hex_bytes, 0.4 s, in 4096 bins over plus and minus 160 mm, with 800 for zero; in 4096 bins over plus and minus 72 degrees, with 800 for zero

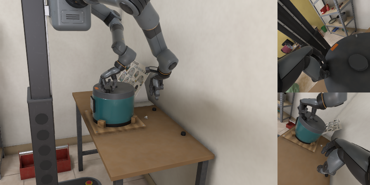R 99 415 1172, 1 100 0, -20 0 98, 42, tips 16 18 124, 26 76 125, 6 76 125, -13 40 66. L -148 449 1326, 1 100 1, 98 -1 18, 25, tips 16 -25 123, 25 -67 124, 6 -67 125, -14 -43 56. Base. Camera 682, 1 33 94, 100 -5 0

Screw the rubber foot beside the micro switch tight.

8008008008008008009028008008008008008008008008008008008008097F780C7FA80730CBF2800800800800800800800800800800800800800800800
